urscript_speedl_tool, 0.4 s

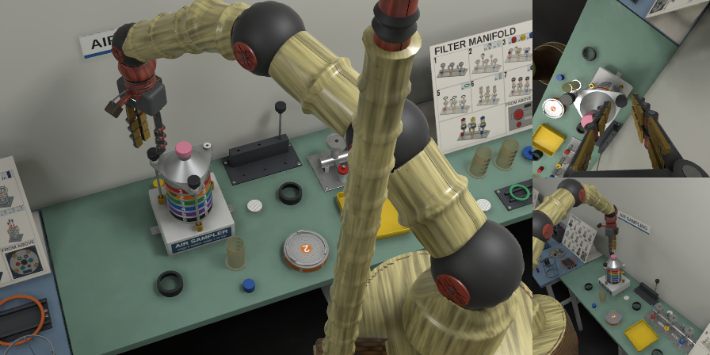R -248 1212 1065, 0 100 0, -82 0 57, 42. Base. Camera 1500, 0 78 62, 100 -1 0

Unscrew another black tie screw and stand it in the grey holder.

speedl(in_tool([0.001, -0.004, 0.067, 0.00, 0.00, 0.00]), a=5)
rq_move(173)
set_base([0.000, 0.000, 0.000])
